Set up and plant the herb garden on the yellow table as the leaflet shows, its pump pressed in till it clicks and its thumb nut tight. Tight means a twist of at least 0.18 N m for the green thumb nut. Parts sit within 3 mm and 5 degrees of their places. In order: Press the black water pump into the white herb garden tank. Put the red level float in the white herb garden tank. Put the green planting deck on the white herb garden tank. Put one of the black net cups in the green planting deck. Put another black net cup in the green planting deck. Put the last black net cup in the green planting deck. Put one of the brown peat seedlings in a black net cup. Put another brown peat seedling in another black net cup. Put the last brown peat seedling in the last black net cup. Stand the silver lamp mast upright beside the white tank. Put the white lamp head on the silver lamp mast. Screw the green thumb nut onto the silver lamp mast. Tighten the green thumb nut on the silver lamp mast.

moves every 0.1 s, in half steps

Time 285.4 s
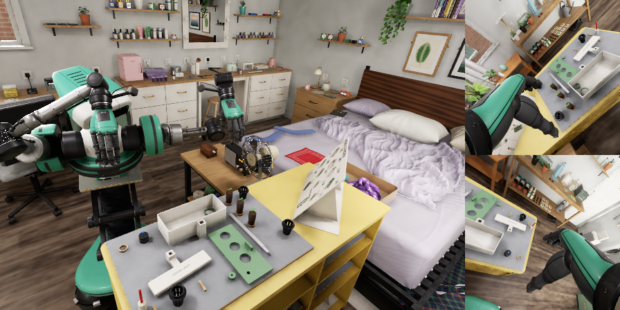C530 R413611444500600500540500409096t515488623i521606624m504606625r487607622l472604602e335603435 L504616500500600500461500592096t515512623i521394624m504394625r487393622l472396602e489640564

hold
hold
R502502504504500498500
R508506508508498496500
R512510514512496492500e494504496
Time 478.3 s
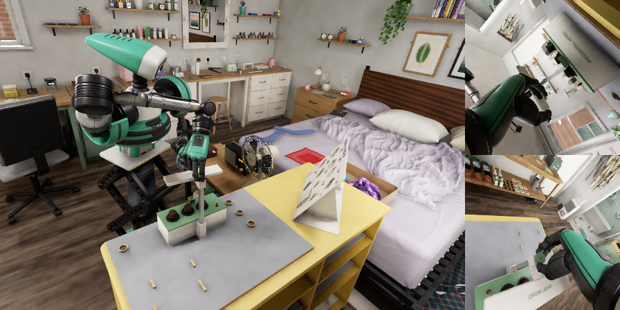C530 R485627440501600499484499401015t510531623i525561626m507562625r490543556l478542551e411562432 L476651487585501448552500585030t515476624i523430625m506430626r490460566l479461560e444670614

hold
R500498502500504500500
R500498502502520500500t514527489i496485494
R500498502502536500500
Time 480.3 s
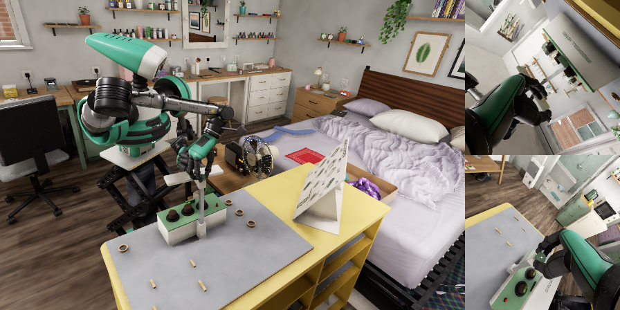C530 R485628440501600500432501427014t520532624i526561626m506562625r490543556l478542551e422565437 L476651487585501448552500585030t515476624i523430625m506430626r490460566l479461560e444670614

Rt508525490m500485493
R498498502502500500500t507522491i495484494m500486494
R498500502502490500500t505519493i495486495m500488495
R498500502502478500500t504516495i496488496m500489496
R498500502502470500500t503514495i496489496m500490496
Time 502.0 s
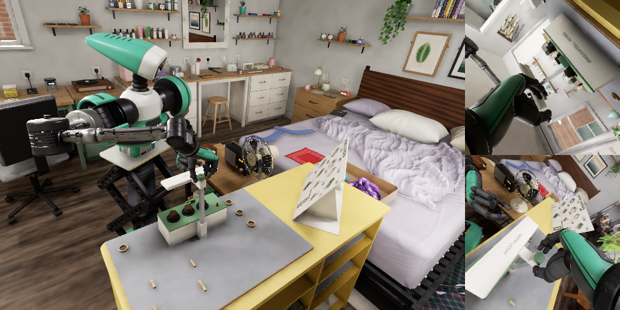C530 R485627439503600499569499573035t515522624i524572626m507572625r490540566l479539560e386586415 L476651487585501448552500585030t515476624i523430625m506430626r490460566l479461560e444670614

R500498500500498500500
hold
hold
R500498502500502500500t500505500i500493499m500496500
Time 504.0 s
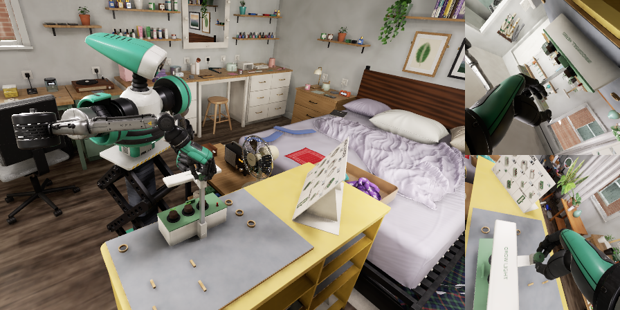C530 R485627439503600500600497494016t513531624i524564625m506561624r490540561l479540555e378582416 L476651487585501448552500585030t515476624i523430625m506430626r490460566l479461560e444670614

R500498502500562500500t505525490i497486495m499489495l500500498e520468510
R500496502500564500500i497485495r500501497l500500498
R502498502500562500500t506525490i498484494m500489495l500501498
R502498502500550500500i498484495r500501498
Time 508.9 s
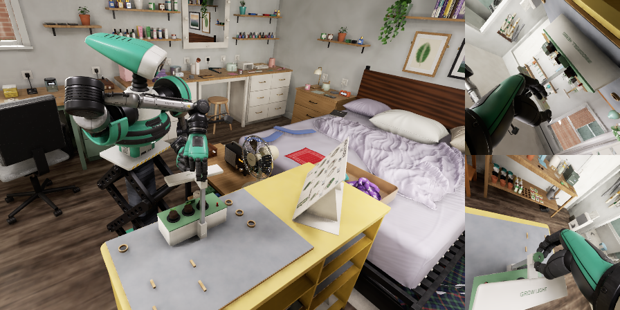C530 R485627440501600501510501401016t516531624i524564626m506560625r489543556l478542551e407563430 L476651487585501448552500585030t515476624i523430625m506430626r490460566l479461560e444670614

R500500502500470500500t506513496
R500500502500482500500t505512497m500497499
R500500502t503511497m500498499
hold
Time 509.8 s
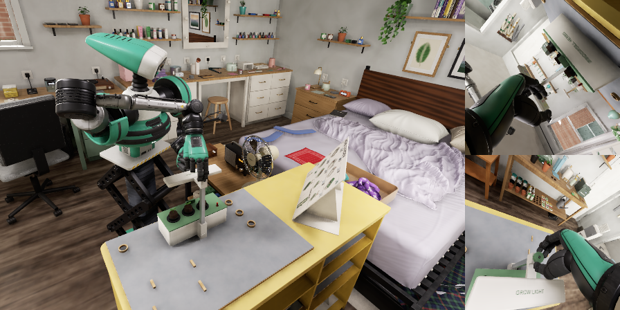C530 R484627440501600501524501403017t517529624i524564625m506560624r489543556l478542551e402564427 L476651487585501448552500585030t515476624i523430625m506430626r490460566l479461560e444670614

R494498500500492500500t500505499i499496499r500500501l501499501
Rr500499502l501499502
hold
R500500500r500499502l500499502
hold
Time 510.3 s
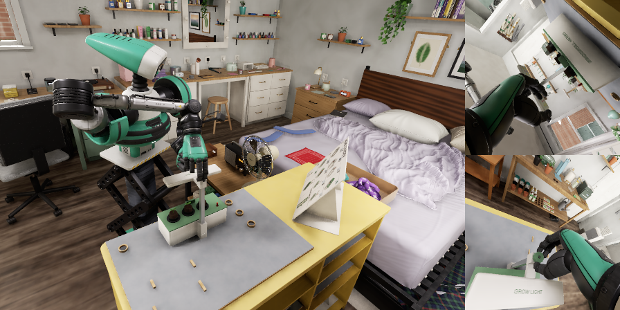C530 R484627440501600501527501404018t517529625i524565626m506560624r490542558l478541553e400564426 L476651487585501448552500585030t515476624i523430625m506430626r490460566l479461560e444670614

hold
hold
R500500498500490500500
R502500498500480500500t499505499
R500500498500478500500
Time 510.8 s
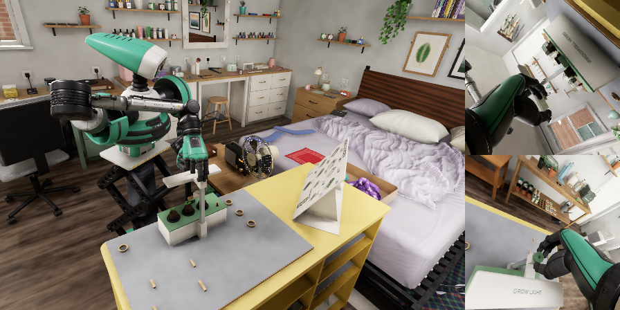C530 R484627440501600501534501406018t517529625i524565626m506560624r490542559l478540554e398565425 L476651487585501448552500585030t515476624i523430625m506430626r490460566l479461560e444670614

R500500498500482500500
R500500498500488500500t498506499i500495499m500499500l501500500
R500500500t497508498i500494499
Rt497509497m500498499r500501499l501501499
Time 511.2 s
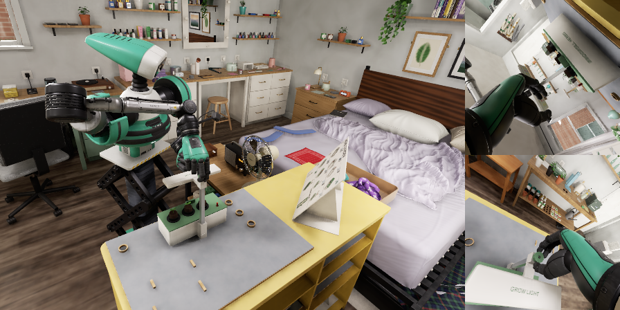C530 R484627439501600501543500409018t517529625i524565626m506560625r490542559l478540554e396566424 L476651487585501448552500585030t515476624i523430625m506430626r490460566l479461560e444670614

Rt497510497i499492498m500498499r500501498l500501498
Rt497510497m500497499
Rt497511497i499491497r500501498
hold
hold
Rt496511497i499492498l500500499
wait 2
Rt498505499i499496499m500499500
Rt501500500i500499500m500499500l500500501
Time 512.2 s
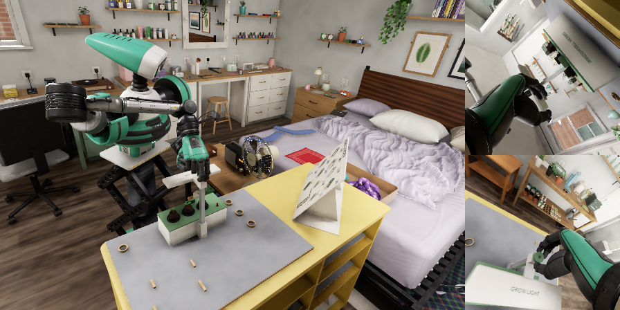C530 R484627439501600501542500409018t516529625i524565626m506559625r490543556l478541551e396566424 L476651487585501448552500585030t515476624i523430625m506430626r490460566l479461560e444670614

Rt500499500i500501500m500501500
Rt500499500i500502500m500502500
Rt499498500i500502500m500503500
Rt499497500i500503500m500504500
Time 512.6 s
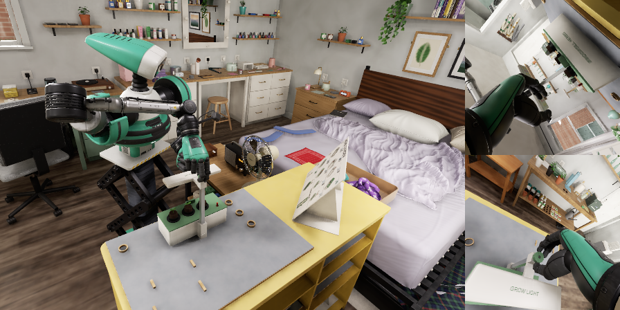C530 R484627440501600501543500410022t517527625i524567626m506561625r490543556l477541551e396566424 L476651487585501448552500585030t515476624i523430625m506430626r490460566l479461560e444670614

Rt499492500i500508500m500511501r500498503l501499502
Ri500506500m500511501r500499503l501499503
Rt499495500r500498506l501498505
Rm500504500r500500504l500500504
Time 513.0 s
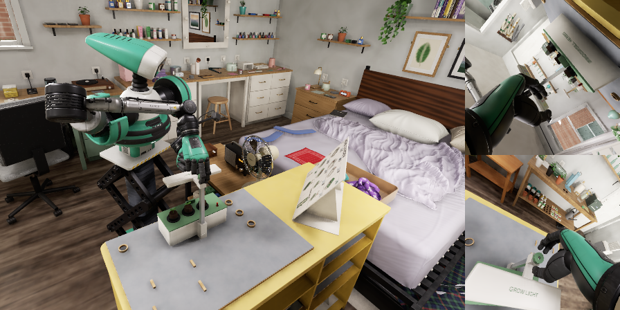C530 R484627439501600501543500410038t516520625i524573626m506573626r490541561l478540555e396566424 L476651487585501448552500585030t515476624i523430625m506430626r490460566l479461560e444670614

Rr500500504l500500503
Rr500500502
Rr500500502l501500502
hold
Rr500500501
Rr500499501l500499501
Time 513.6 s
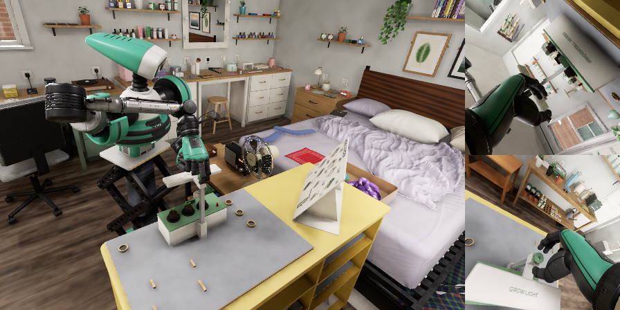C530 R484627439501600501543500410039t516519625i524573626m506574625r490542565l479540559e396566424 L476651487585501448552500585030t515476624i523430625m506430626r490460566l479461560e444670614

R500486500
R498464500r500499501
R484444500
R462434498
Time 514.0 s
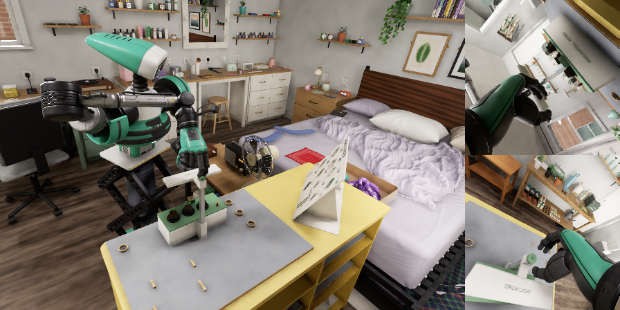C530 R482618439501600501543500410039t516519625i524574626m506574625r490540566l478539559e394565424 L477651487585501448552500585030t515476624i523430625m506430626r490460566l479461560e444670614

R436438496e440512486
R416454492e426530480
R406468492e420538482
R406472492502500502500
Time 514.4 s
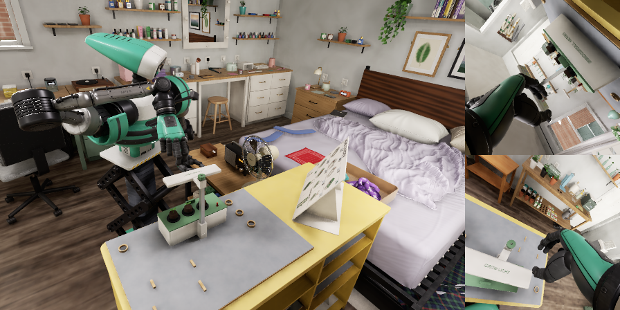C530 R463609438502600501543500410039t516519625i524574626m506574625r490540566l478539559e378571421 L476651487585501448552500585030t515476624i523430625m506430626r490460566l479461560e444670614

R418474494
R436482496e456544490
R460488498
R482496498
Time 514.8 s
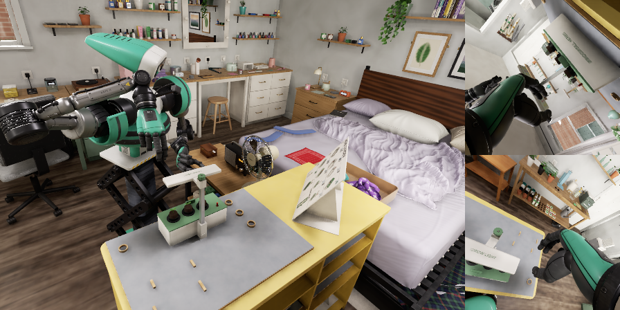C530 R451605436502600501542501409039t516519625i524574626m506574625r490540566l478539559e368579419 L476651487585501448552500585030t515476624i523430625m506430626r490460566l479461560e444670614

hold
hold
hold
hold
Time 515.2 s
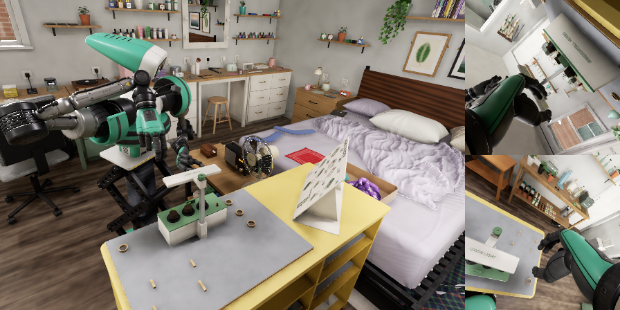C530 R451605436501600501543501409039t516519625i524574626m506574625r490540566l478539559e367580419 L476651487585501448552500585030t515476624i523430625m506430626r490460566l479461560e444670614

hold
hold
hold
hold
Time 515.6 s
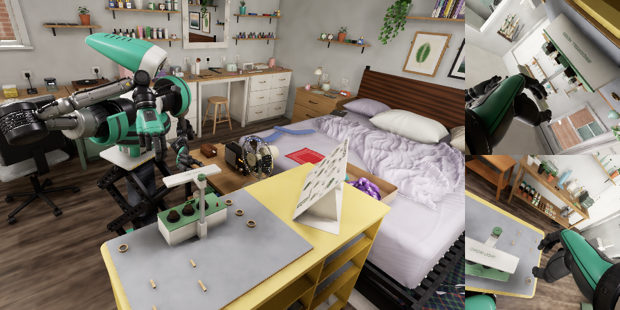C530 R451605436501600501542501409039t516519625i524574626m506574625r490540566l478539559e367580419 L476651487585501448552500585030t515476624i523430625m506430626r490460566l479461560e444670614

hold
hold
hold
hold
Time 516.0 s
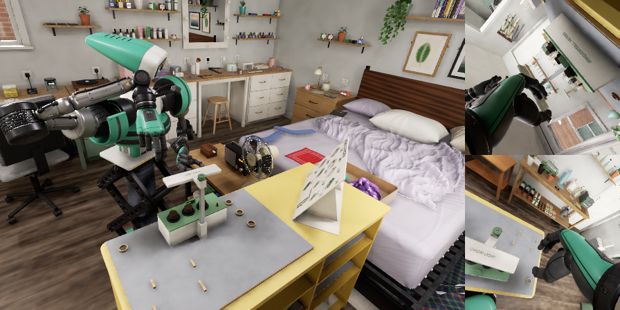C530 R451605436501600501542501409039t516519625i524574626m506574625r490540566l478539559e367580419 L476651487585501448552500585030t515476624i523430625m506430626r490460566l479461560e444670614

done
